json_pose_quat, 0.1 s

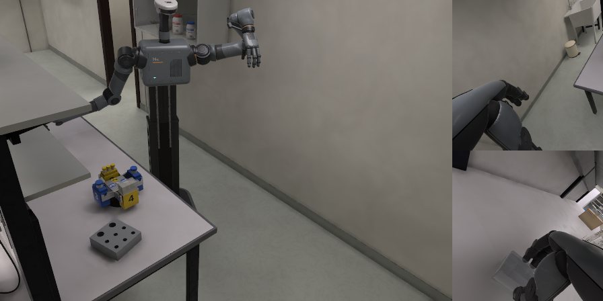R -45 -754 52, -2 1 -100, -64 -77 1, 43, tips 17 16 124, 26 76 125, 6 75 125, -13 40 66. L 504 337 657, 0 0 -100, -100 0 0, 96, tips 17 13 122, 29 -106 123, 6 -107 125, -18 -107 121. Base. Camera 2167 -374 1238, -79 30 -53, 32 95 6
{"right": {"position": [-0.045, -0.754, 0.052], "rotation": [0.001, 0.941, -0.339, -0.011], "gripper": 0.043, "thumb": [0.017, 0.016, 0.124], "index": [0.026, 0.076, 0.125], "middle": [0.006, 0.075, 0.125], "ring": [-0.013, 0.040, 0.066]}, "left": {"position": [0.504, 0.337, 0.657], "rotation": [0.001, 0.707, -0.707, 0.000], "gripper": 0.096, "thumb": [0.017, 0.013, 0.122], "index": [0.029, -0.106, 0.123], "middle": [0.006, -0.107, 0.125], "ring": [-0.018, -0.107, 0.121]}, "base": [0.000, 0.000, 0.000]}

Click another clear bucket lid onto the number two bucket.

{"right": {"position": [-0.044, -0.753, 0.044], "rotation": [0.000, 0.941, -0.339, -0.010], "gripper": 0.028, "thumb": [0.018, 0.025, 0.123], "index": [0.026, 0.072, 0.124], "middle": [0.006, 0.070, 0.124], "ring": [-0.013, 0.040, 0.065]}}
